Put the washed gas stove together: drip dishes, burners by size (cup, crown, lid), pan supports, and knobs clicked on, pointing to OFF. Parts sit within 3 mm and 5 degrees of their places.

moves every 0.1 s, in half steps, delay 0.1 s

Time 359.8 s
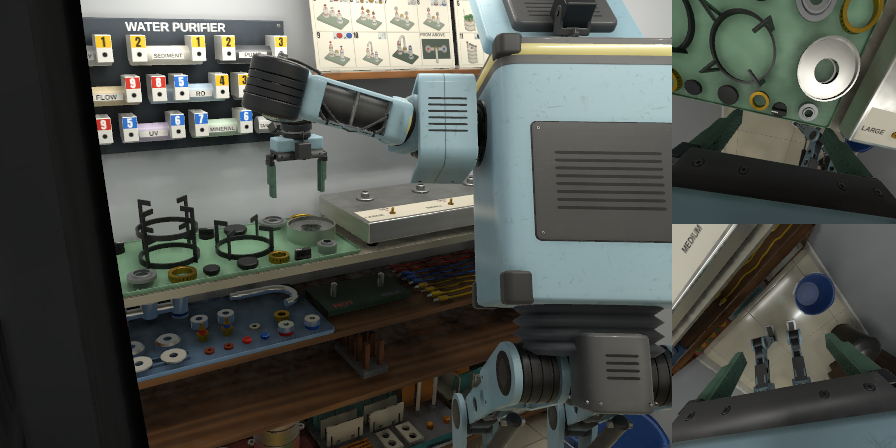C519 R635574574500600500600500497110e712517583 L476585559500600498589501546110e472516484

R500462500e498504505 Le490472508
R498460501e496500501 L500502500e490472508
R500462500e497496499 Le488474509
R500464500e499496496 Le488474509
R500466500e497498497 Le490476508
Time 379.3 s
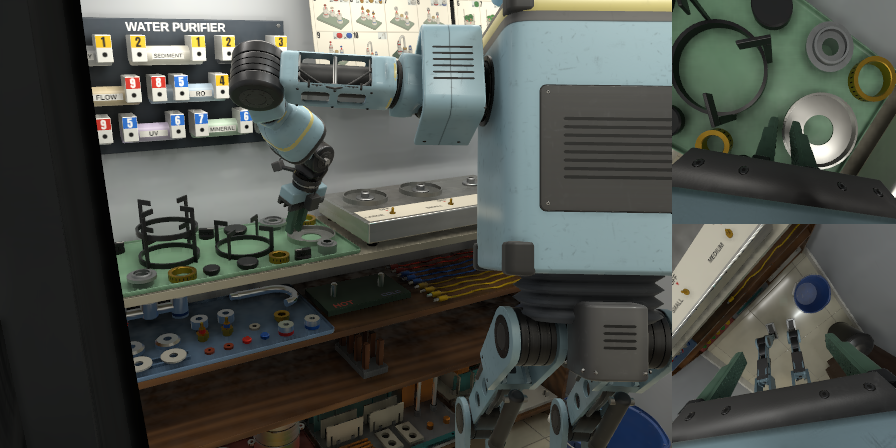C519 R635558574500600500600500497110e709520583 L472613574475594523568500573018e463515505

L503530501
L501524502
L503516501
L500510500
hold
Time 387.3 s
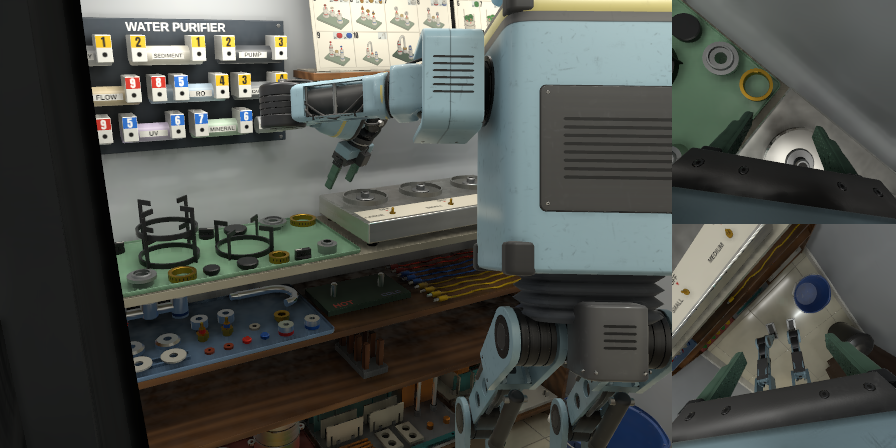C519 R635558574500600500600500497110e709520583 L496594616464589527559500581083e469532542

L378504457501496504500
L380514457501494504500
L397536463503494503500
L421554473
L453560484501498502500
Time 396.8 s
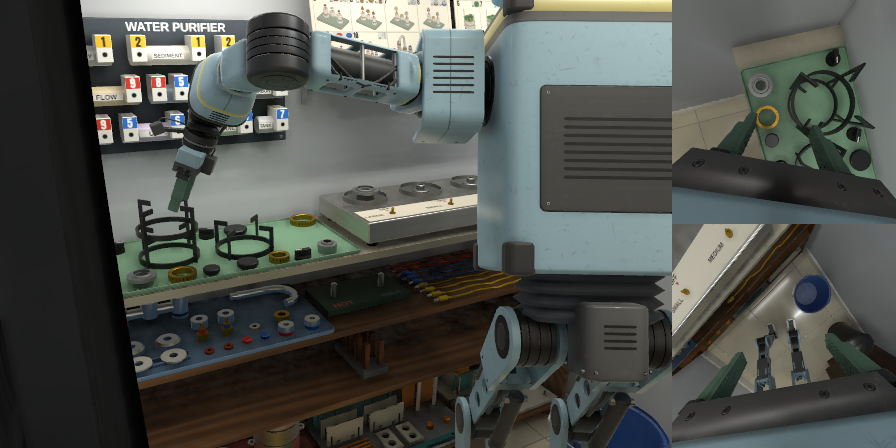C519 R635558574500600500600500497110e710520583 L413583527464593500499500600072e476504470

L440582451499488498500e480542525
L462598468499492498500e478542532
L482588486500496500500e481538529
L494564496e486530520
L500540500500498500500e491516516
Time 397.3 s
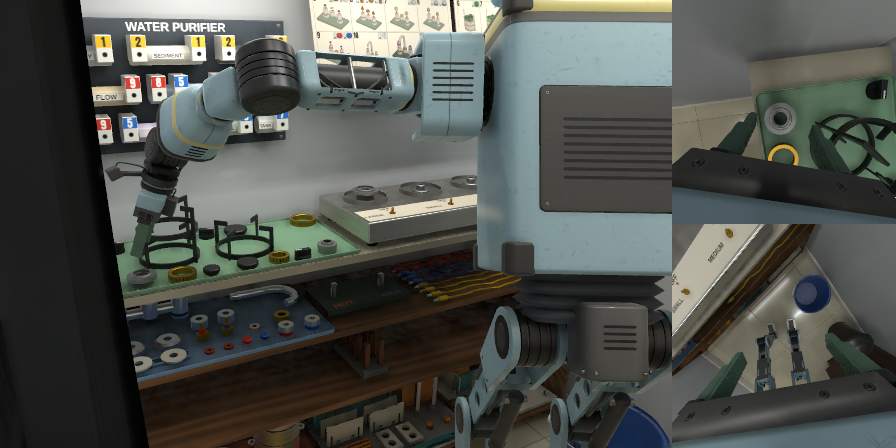C519 R635558574500600500600500497110e709520583 L398603514466594496489500599072e471514476

L500520500e495506510
L501508502e498502505
hold
hold
hold
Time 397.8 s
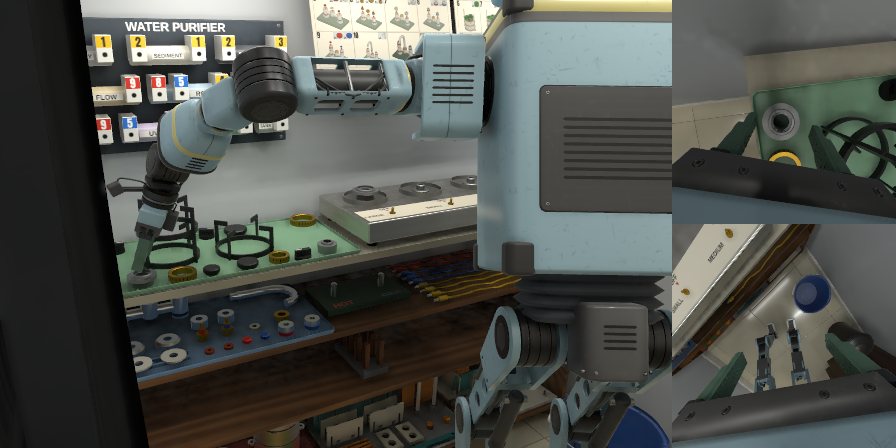C519 R635558574500600500600500497110e709521583 L398609514466594496488500599072e469517479

hold
L497518497498500501500
L493534494
L495538498
L497532499
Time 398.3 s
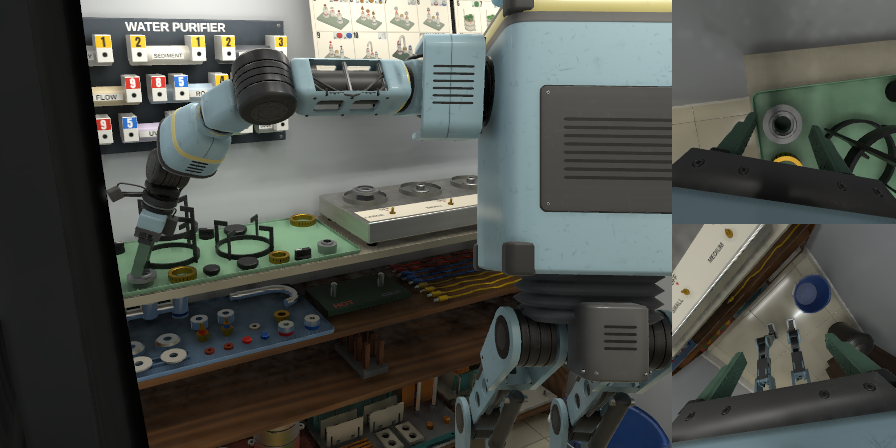C519 R635558574500600500600500497110e709521583 L397613513466594495488501599072e469518481

L500522500
L500514500e499510503
L500508500e501510497
Le500504500
hold
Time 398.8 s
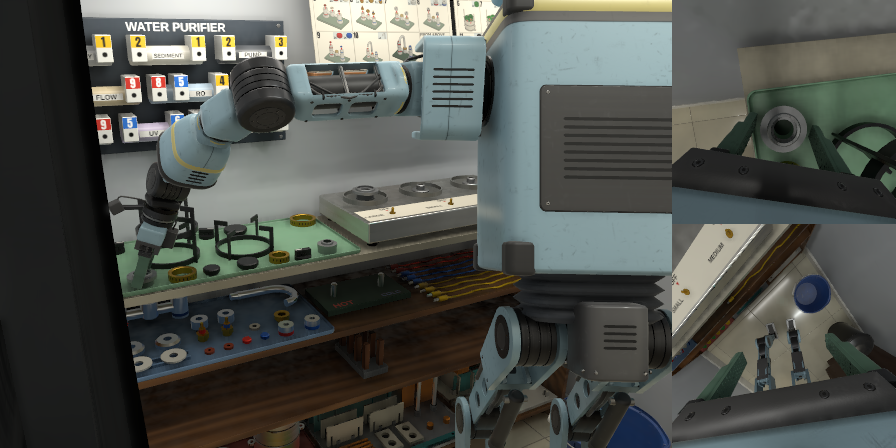C519 R635558574500600500600500497110e709521583 L397619513466594495488500599072e468521483

hold
hold
L500500500500500500480
hold
hold
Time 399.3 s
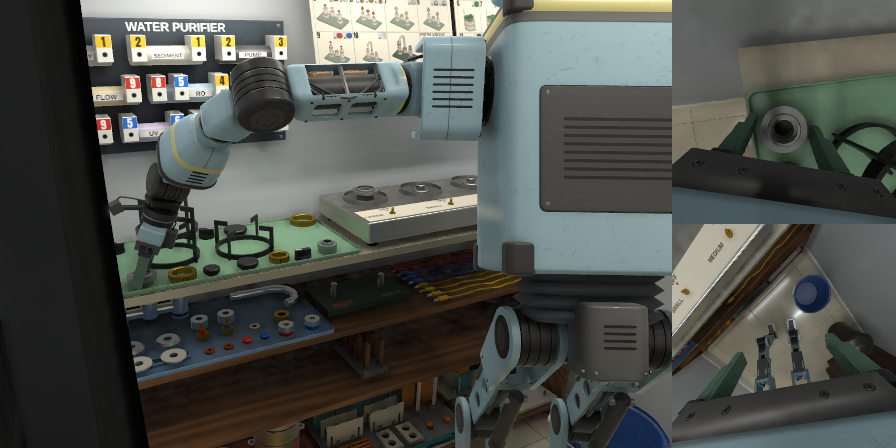C519 R635558574500600500600500497110e709520583 L397619513466594495488500599059e468521483

hold
hold
L500500500500500500492
hold
hold
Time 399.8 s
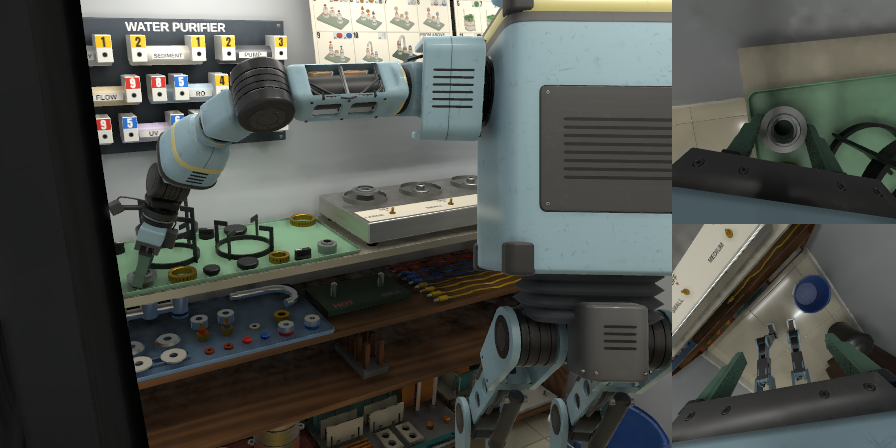C519 R635558574500600500600500497110e709520583 L397619513466594495488500599059e468521483

L501472502500502500500
L503438503500504500500
L510404505500506500500
L520384512502508499500e526452451
L536378527502510499500e530452452
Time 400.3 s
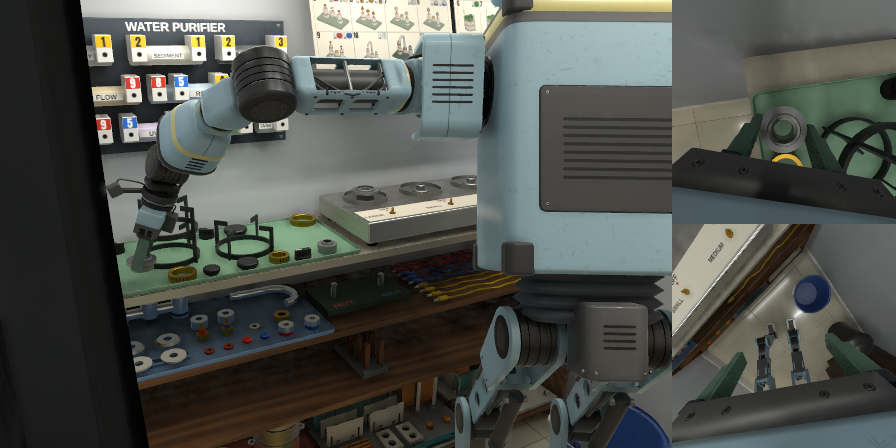C519 R635558574500600500600500497110e709520583 L399603514466594497491500600059e472512475

L552386540500512500500e530452460
L573406555500516500500e525454471
L588430566500518500500e521462481
L601456577500520500500e512474493
L607480583500518500500e501486504
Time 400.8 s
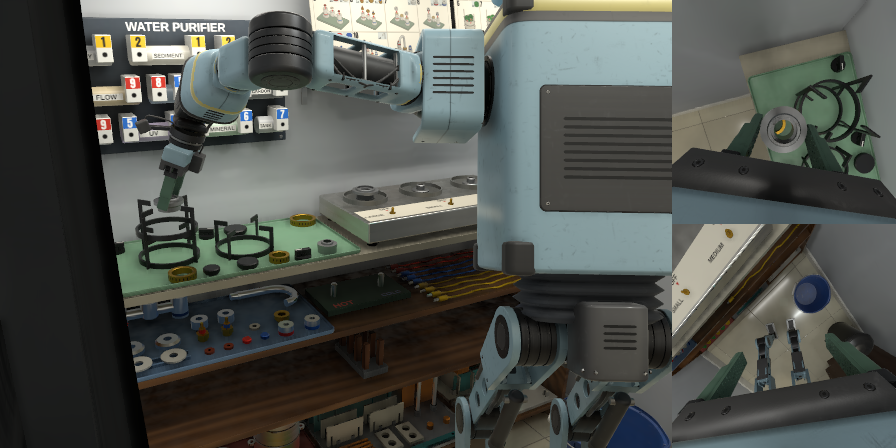C519 R635558574500600500600500497110e709520583 L414579526465594501503500600059e477503468

L611498586501516497500e491494516
L611508586501516497500e482500531
L610512584500516500500e476508537
L611510581500514500500e470516548
L611512581499514498500e466522561
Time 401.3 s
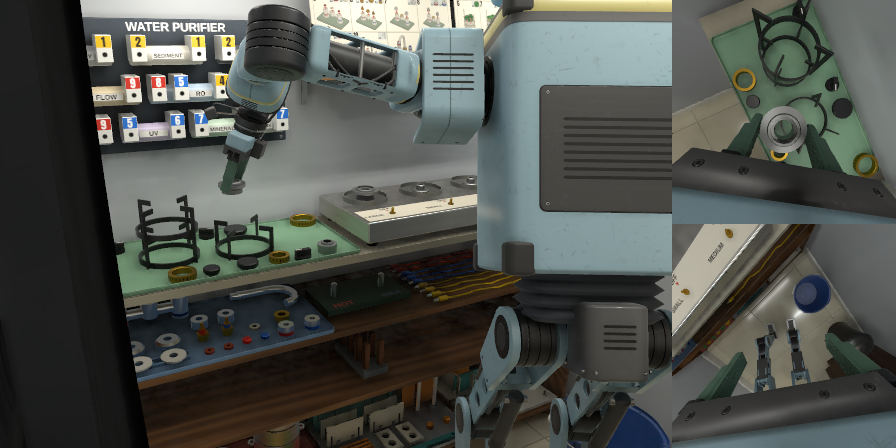C519 R635558574500600500600500497110e709520583 L446578550465594507520500598059e473502476

L609510582499514498500e464526572
L609512580500516500500e464536585
L611510581502518499500e468544594
L609510582502520499500
L611512581500520500500
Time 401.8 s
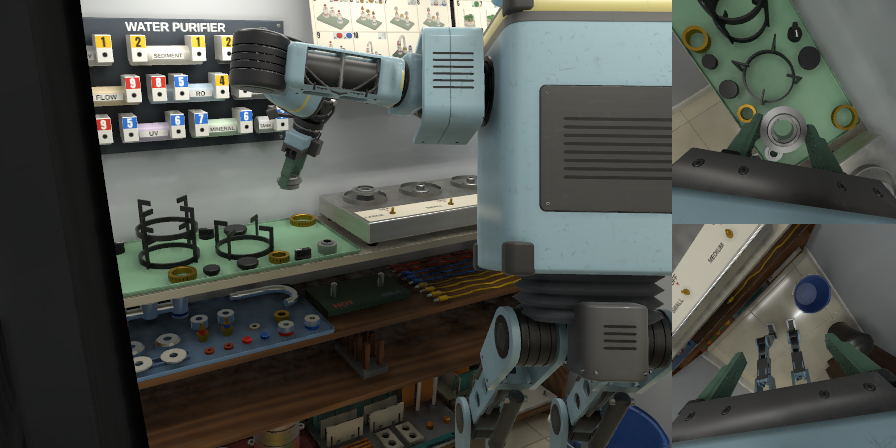C519 R635558574500600500600500497110e709520583 L473581570467594511533500595059e465510495

L611510581500518500500
L611510581499520498500
L611510581500520500500
L613510580500520500500e535558634
L613510580500520500500e551552630
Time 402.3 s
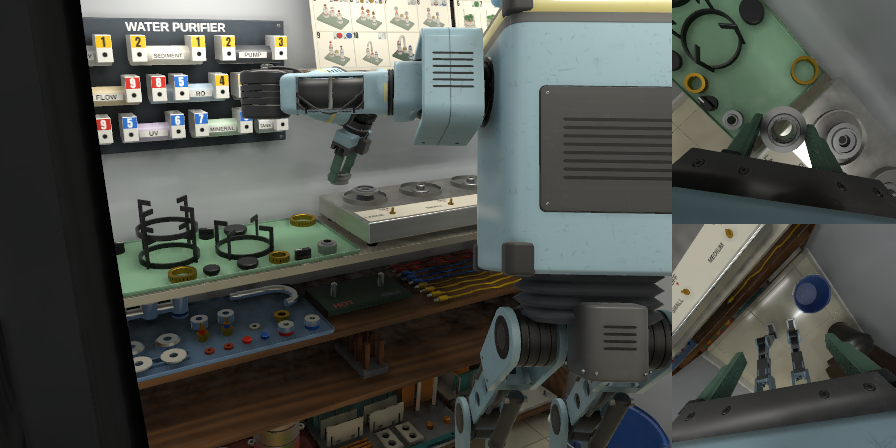C519 R635558574500600500600500497110e709521583 L502584593470594517549500587059e465527530

L610510579502520499500e562546620
L613514576502518499500
L612510579502518499500
L612508579500518500500
L612510577500518500500
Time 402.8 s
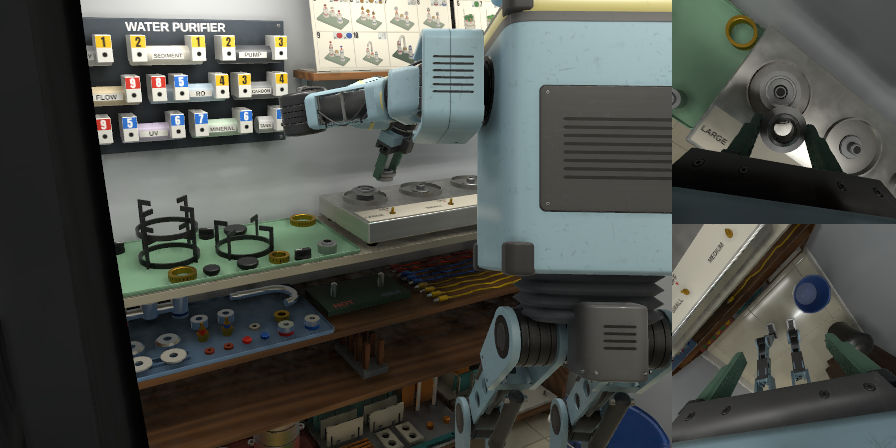C519 R635558574500600500600500497110e709520583 L533587615473594522564500577059e482540562

L612510577502516499500
L613510576502516499500
L614508578502516499500
L614510578500518500500
L612510579500518500500
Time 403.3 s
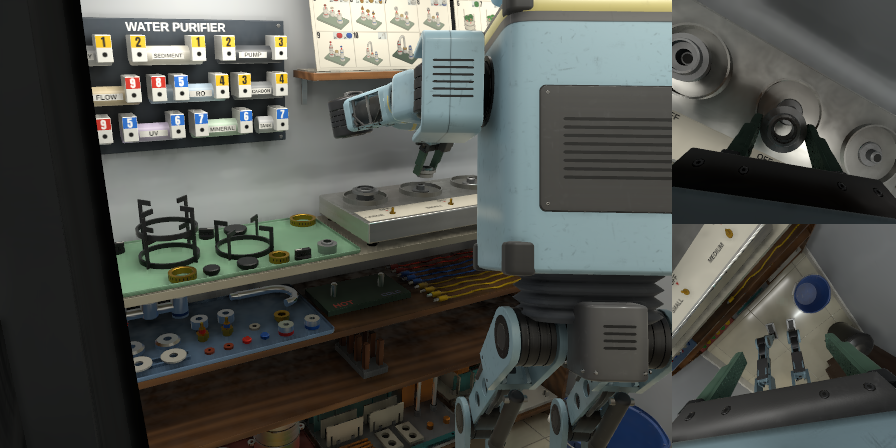C519 R635558574500600500600500497110e709520583 L566590638477594526576501565059e516543586

L612510579502516499500
L606510574502516499500
L602510570501516497500
L579512555501516497500
L553514537502518499500
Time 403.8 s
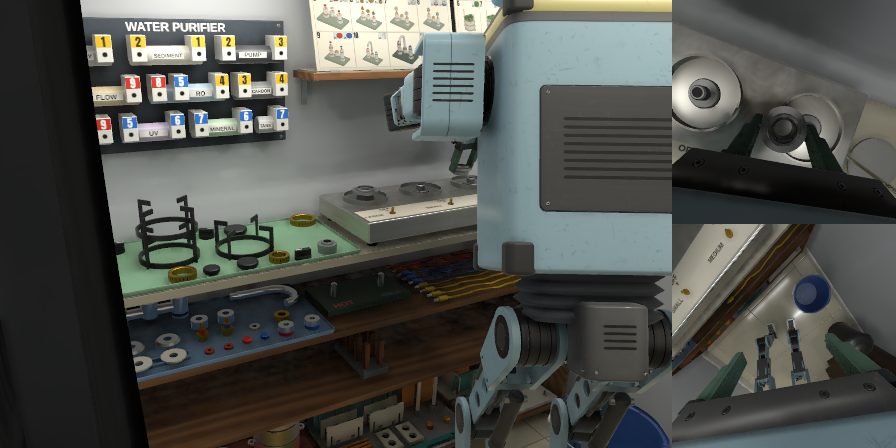C519 R635558574500600500600500497110e709520583 L595593658481594528585501553059e549540593

L523512521502514499500
L506508509502508499500
hold
hold
hold
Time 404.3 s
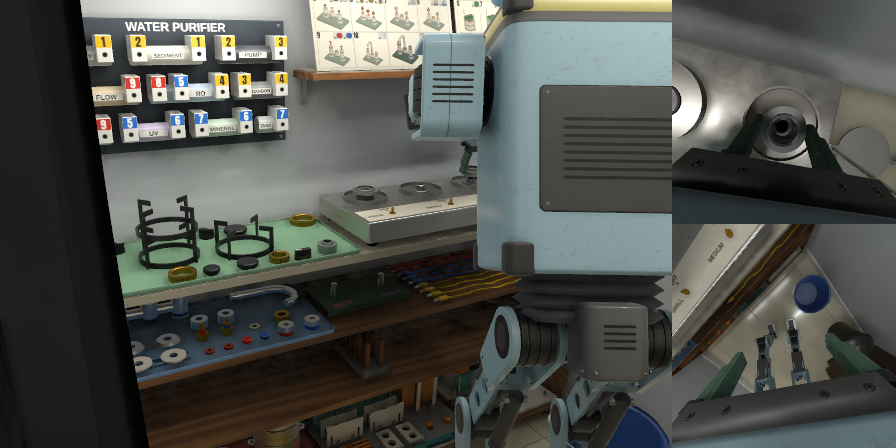C519 R635558574500600500600500497110e709520583 L600595661484594531589500546059e553540593

L500500500
hold
hold
L500512500
L499522498
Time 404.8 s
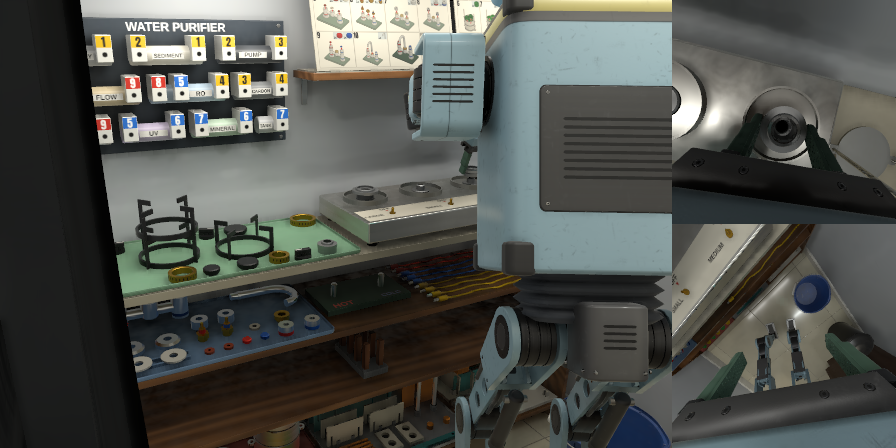C519 R635558574500600500600500497110e709520583 L600595662484594531589500546059e553541592

L499524498
L500516500
L500510500
L500506500
L500504500
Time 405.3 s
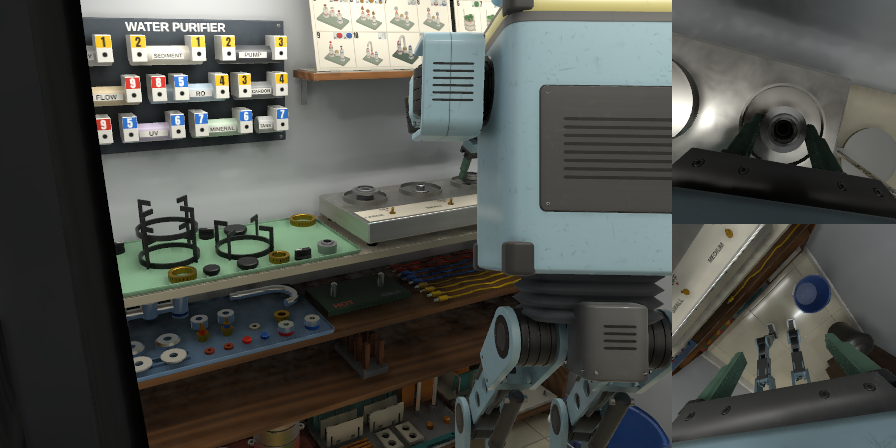C519 R635558574500600500600500497110e709520583 L600600661484594531589500546059e553542592

L500502500
hold
hold
hold
L500502500500500500512
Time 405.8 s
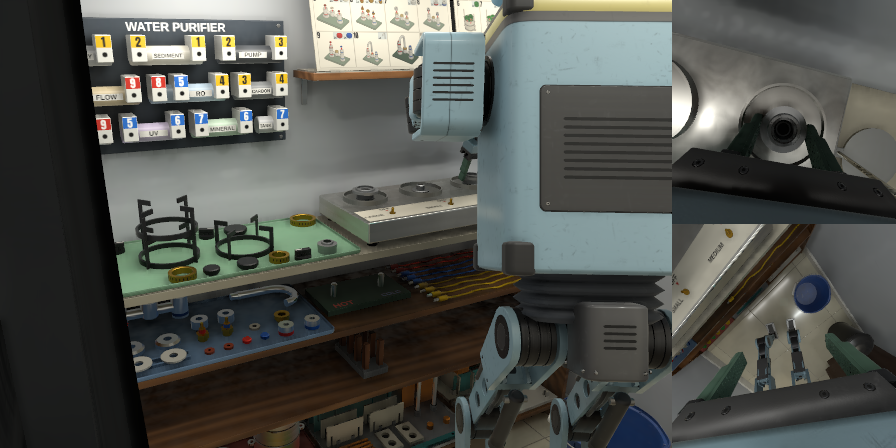C519 R635558574500600500600500497110e709520583 L600600661484594531589500546059e553543592

hold
hold
hold
hold
hold
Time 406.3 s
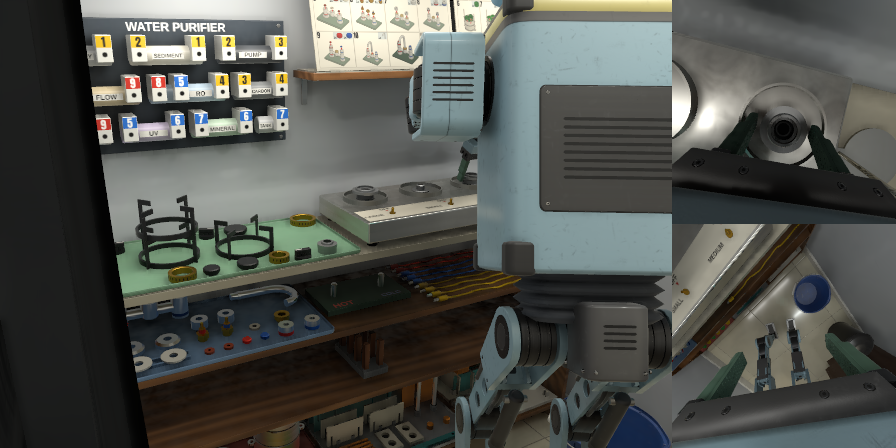C519 R635558574500600500600500497110e709520583 L600601661484594531589500546071e553543592

L495476498
L482452492
L447450475499492498500
L410468456499484498500
L387484447500478500500e378514483
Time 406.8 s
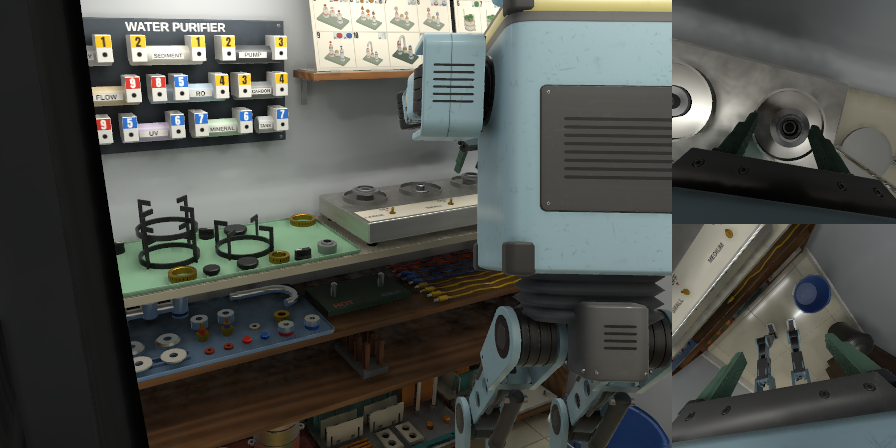C519 R635558574500600500600500497110e709520583 L595593659483594531588500548071e545540593

L380492446500472500500
L380498446498468501500
L378498445498466501500
L380502441497466499500
L381502437497464499497
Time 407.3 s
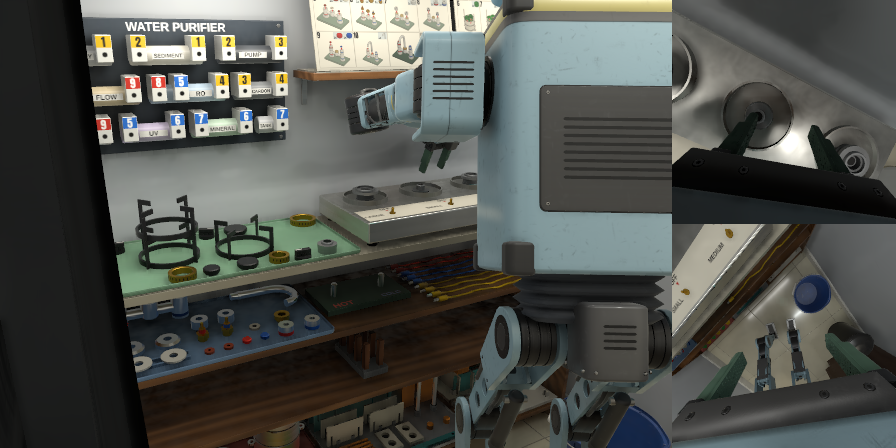C519 R635558574500600500600500497110e709521583 L564590644477594526573499568071e514542586

L389502430498462501500
L392502422498460501496
L398502415498458501500
L400502410498456501496
L409502405498458501500
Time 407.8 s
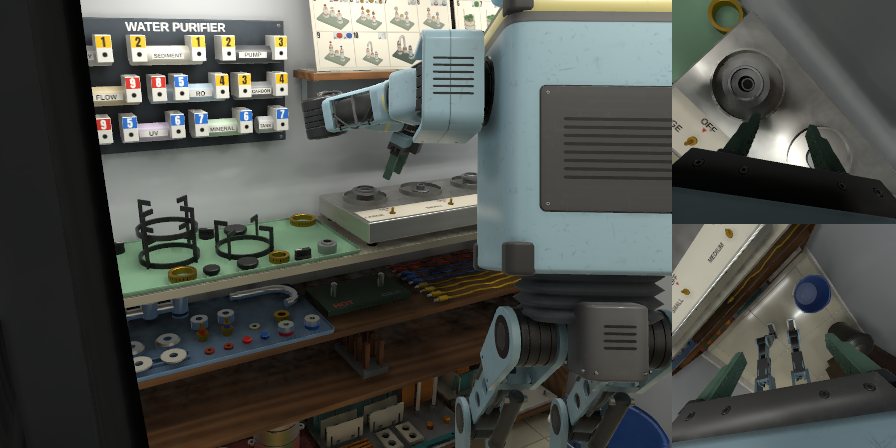C519 R635558574500600500600500497110e709521583 L531590622469594514541499591059e486542565

L416502400498460501500
L421502396500462500500
L425502392500464500500
L430502388497466499500
L435502388497468499500
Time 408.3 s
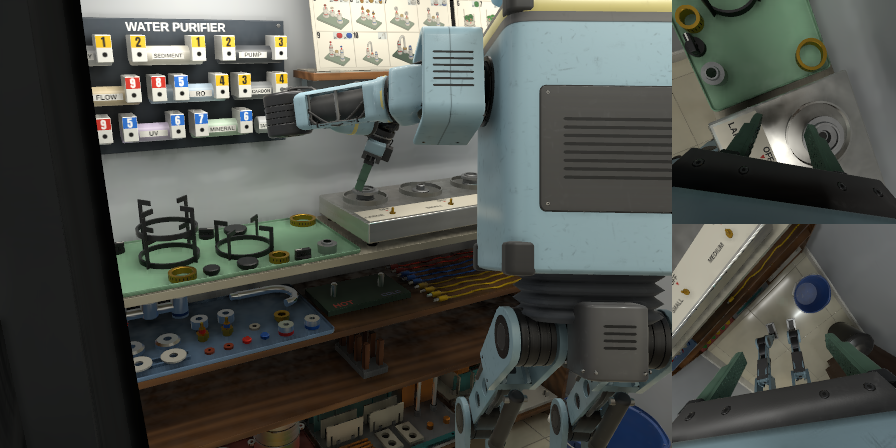C519 R635558574500600500600500497110e709521583 L511591596466594504509499600059e471537545

L438512387498466501500
L443528391498464501500
L454550411500470500500
L467566433500478500500
L482568460497486499500
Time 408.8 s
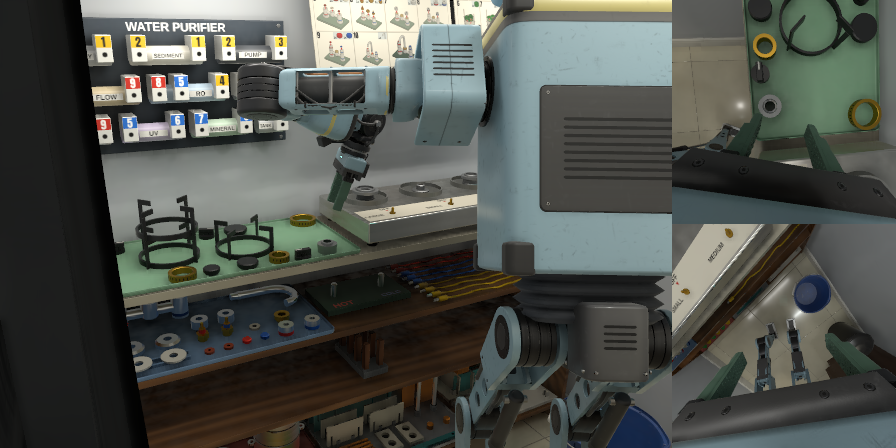C519 R635558574500600500600500497110e709521583 L496597568467594493479499598059e463523519

L492556484499492498500
L498538494500496500500
L499520498500498500500
L500508500
hold
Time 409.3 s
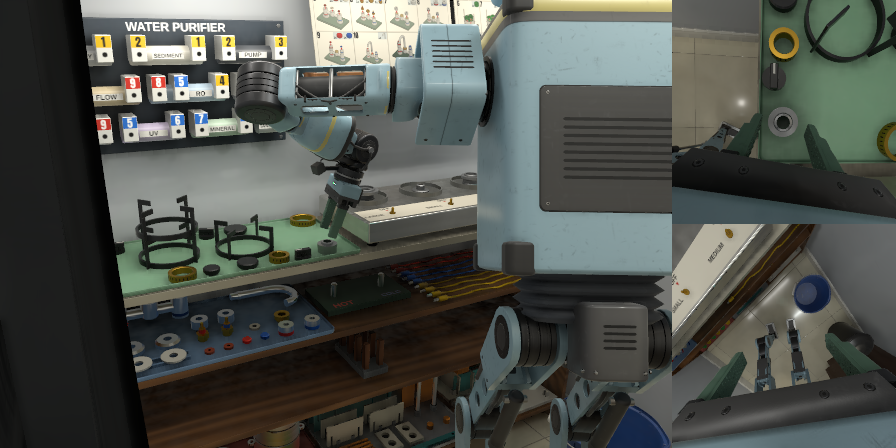C519 R635558574500600500600500497110e709521583 L493609562468594490471500596059e463524518

L501500502
hold
hold
hold
L496516500
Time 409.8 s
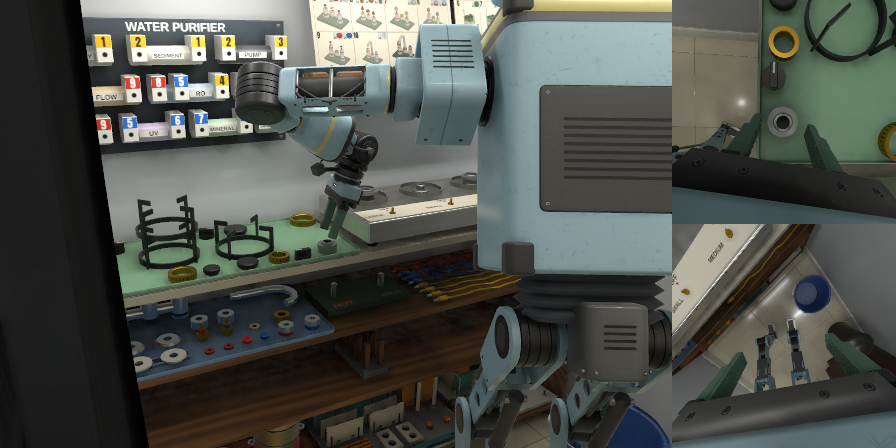C519 R635558574500600500600500497110e709520583 L493610562468594490471500596059e463524519

L493530498501500502500
L495534498
L497532499
L500524500
L500514500
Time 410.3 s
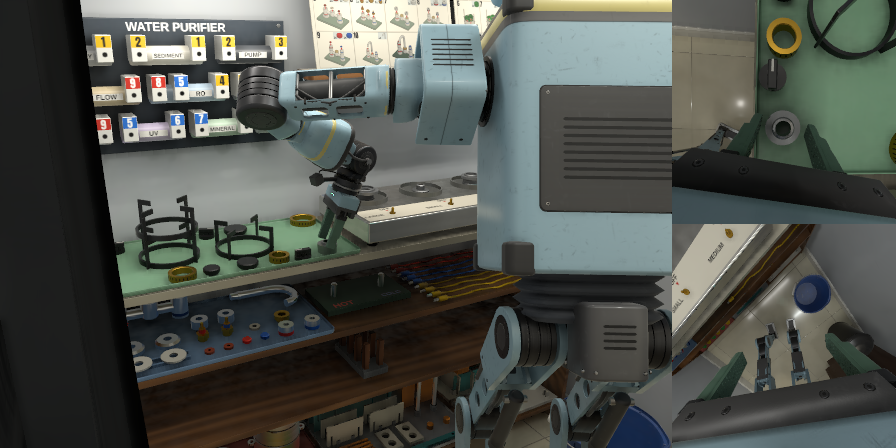C519 R635558574500600500600500497110e709520583 L492616562467594490471500596059e463527520

L500506500
hold
hold
L500500500500500500481
hold
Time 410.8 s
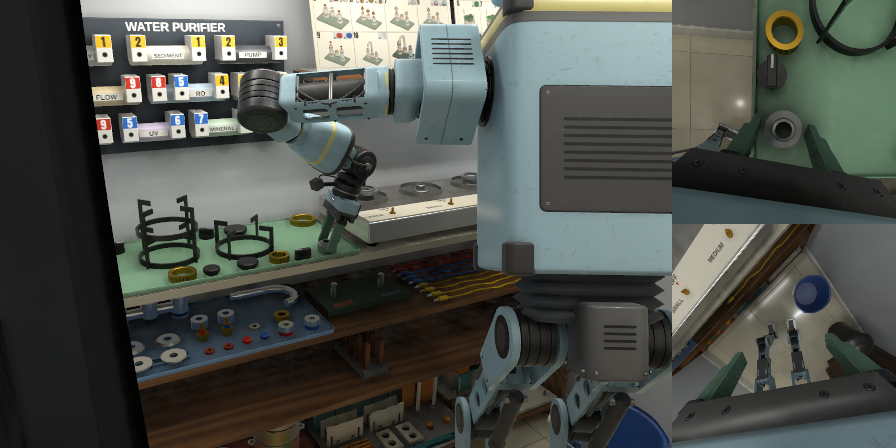C519 R635558574500600500600500497110e709520583 L492618562467594490471500596059e463528521

hold
hold
hold
L500500500500500500492
hold
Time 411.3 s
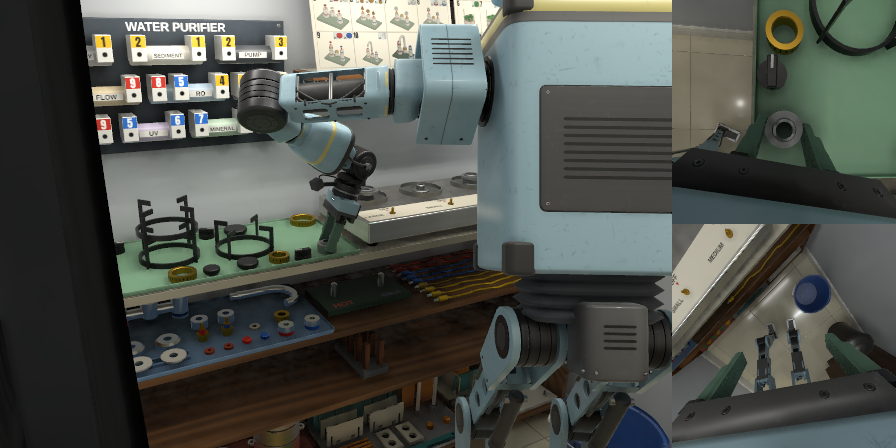C519 R635558574500600500600500497110e709520583 L492618562467594490471500596047e463528521

hold
L500472500500502500500
L501440504500506500500
L504414511500510500500
L510400520500514500500
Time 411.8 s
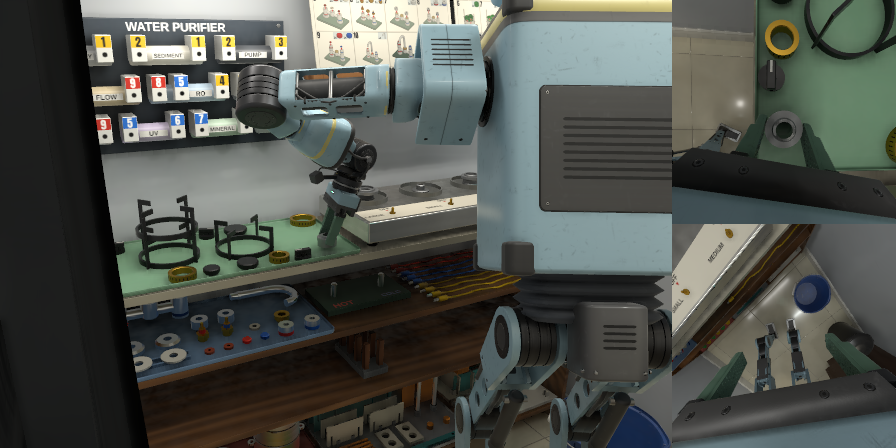C519 R635558574500600500600500497110e709520583 L492612562467594491473500596047e463525519

L517402538500520500500
L527416558498524501500
L539446579498530501500
L545472594500532500500e519552587
L552490600500532500500e524552594
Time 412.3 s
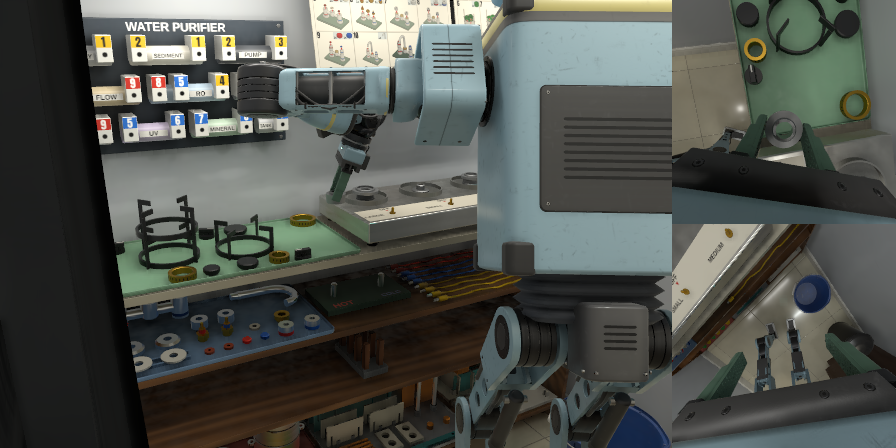C519 R635558574500600500600500497110e709520583 L498590575466594497493500600047e463525523

L556498598502532499500
L559504595500534500500
L559502591501536502500
L561502584503538501500
L562502577502538499500
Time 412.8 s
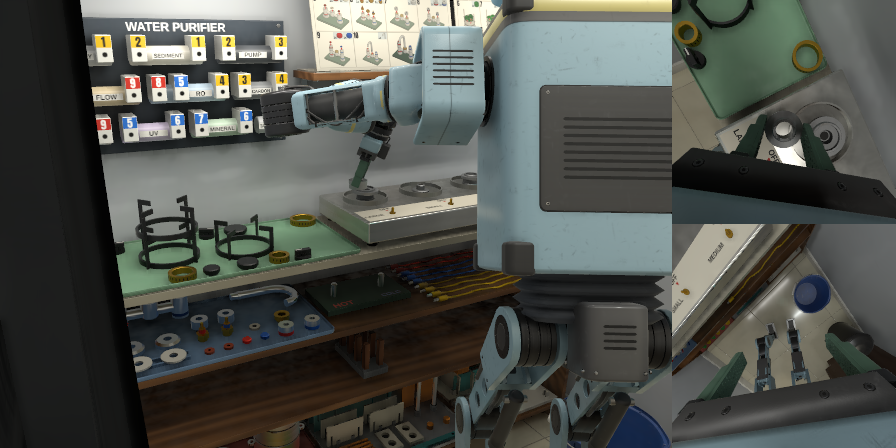C519 R635558574500600500600500497110e709520583 L513589601466594508524501597047e473538548

L566502575502538499500
L566502571500538500500
L571502567500538500500
L577502566502538499500
L582502562502538499500
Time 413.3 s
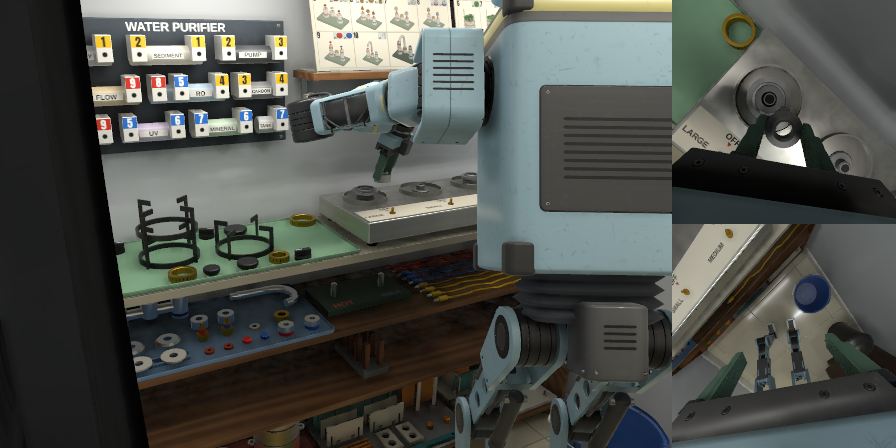C519 R635558574500600500600500497110e709520583 L531590621471594519557501582047e486543565

L585502559500538500500
L587502558502538499500
L582506552502536499500
L561514536500532500500
L536522520500524500500
